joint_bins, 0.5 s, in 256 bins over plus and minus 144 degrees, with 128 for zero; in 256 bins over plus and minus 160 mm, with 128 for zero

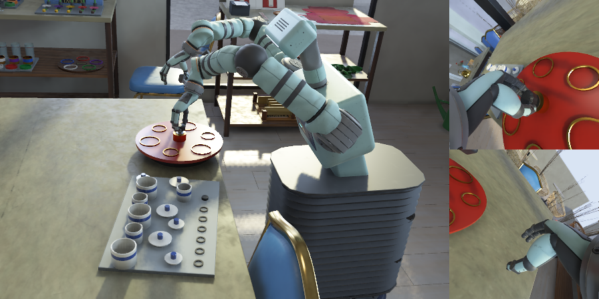R joints 129 106 -92 119 -113 74 -161, 558 -333 150, 0 0 -100, 100 9 0, 57, tips 13 4 105, 17 74 105, 3 74 105. L joints 152 13 -114 76 143 -104 163, 557 -72 92, -1 0 -100, -63 -78 0, 24, tips 12 -20 104, 17 -58 106, 4 -56 106. Torso joints 65. Base. Camera 676 1303 765, -17 -86 -48, -99 16 7

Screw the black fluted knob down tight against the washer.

128 128 128 128 128 128 128 182 128 128 128 128 128 128 128 128 128 120 143 139 147 96 144 99 29 128 128 128 128 128 128 128 128 128 128 128 128 128
